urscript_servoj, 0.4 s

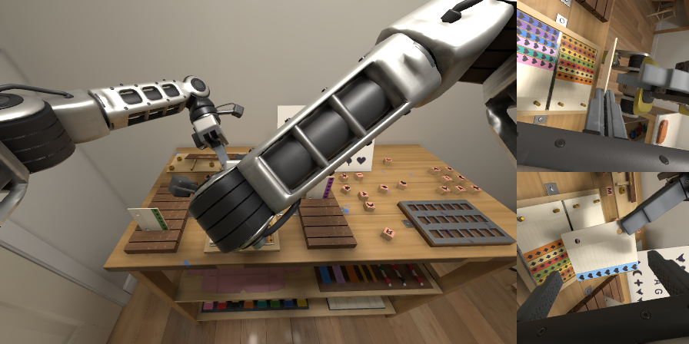R joints 119 3 -109 127 -117 86 38, 379 16 157, 73 -1 -68, 68 -1 73, 110. L joints 95 19 -100 58 144 -101 -40, 445 56 163, -62 -40 -67, -73 0 68, 1. Torso joints 407. Base. Head -2 40. Camera 124 -3 429, 76 -3 -65, -3 -100 0
servoj([2.0728, 0.0526, -1.9071, 2.2126, -2.0343, 1.5045, 0.6668]) # right
rq_move(0) # right
servoj([1.6601, 0.3328, -1.7496, 1.0121, 2.5171, -1.7600, -0.6981]) # left
rq_move(252) # left
set_torso([0.407])
set_base([0.000, 0.000, 0.0000])
set_head([-0.0345, 0.7057])

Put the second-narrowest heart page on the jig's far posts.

servoj([2.0144, 0.0682, -1.9840, 2.1475, -2.1228, 1.4395, 0.6377]) # right
servoj([1.6607, 0.3345, -1.7495, 1.0139, 2.5170, -1.7591, -0.6985]) # left
rq_move(255) # left
set_base([0.000, 0.000, 0.0002])
